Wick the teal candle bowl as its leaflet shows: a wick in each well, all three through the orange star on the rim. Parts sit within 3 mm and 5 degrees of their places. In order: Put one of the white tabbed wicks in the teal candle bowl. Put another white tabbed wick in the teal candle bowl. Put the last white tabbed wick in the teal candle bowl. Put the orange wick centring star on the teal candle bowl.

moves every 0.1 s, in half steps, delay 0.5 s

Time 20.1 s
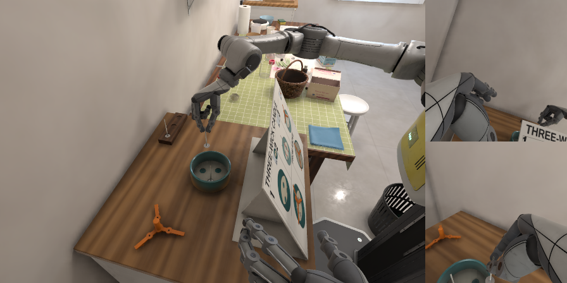C545 R496605372498589454400499501000t517542634i518560636m507547578r489543570e588570452 L527577281488544589598519504104t509510633i525388635m506387635r489387631e584642231

hold
R504512500500500502500
R502528500500500504500
R502542500498500504500
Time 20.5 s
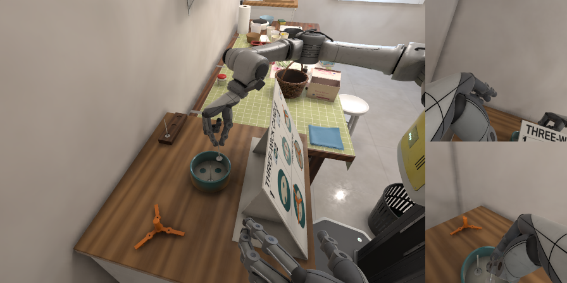C545 R503611365505588454401500489000t517542634i518560636m507547578r489543570e588575452 L527577281488544589598519504104t509510633i525388635m506387635r489387631e584642231

R502546500498500504500
R504540502
R504528502500500502500
R504516502
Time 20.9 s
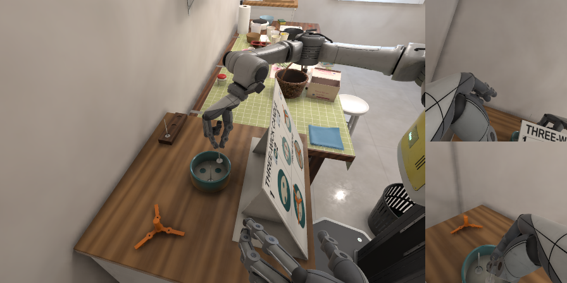C545 R503613364504588453401499488000t517542634i518560636m507547578r489543570e588576452 L527576281488544589598519504104t509510633i525388635m506387635r489387631e584642231

hold
hold
hold
R502496500
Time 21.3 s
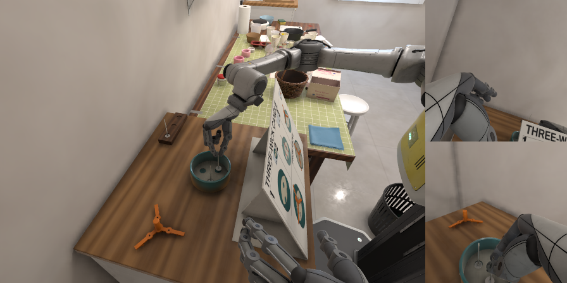C545 R503622364503588453401497488000t517542634i518560636m507547578r489543570e589582452 L527576281488544589598519504104t509510633i525388635m506387635r489387631e584642231

hold
R502498500
hold
R502498502
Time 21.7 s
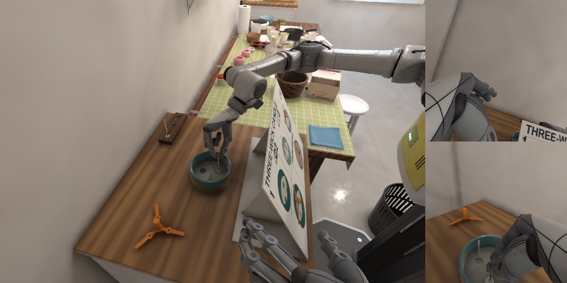C545 R503623364502588453401496488000t517542634i518560636m507547578r489543570e590583452 L527576281488544589598519504104t509510633i525388635m506387635r489387631e584642231

hold
hold
R502502502
R500506502
hold
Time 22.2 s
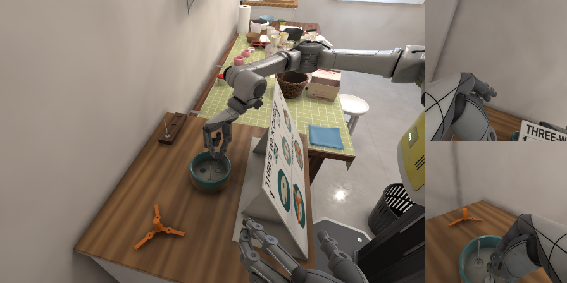C545 R503623364502588453401496488000t517542634i518560636m507547578r489543570e589583452 L527577281488544589598519504104t509510633i525388635m506387635r489387631e584642231

R502500502
hold
hold
R506500500t500501500
R510500499i500499500
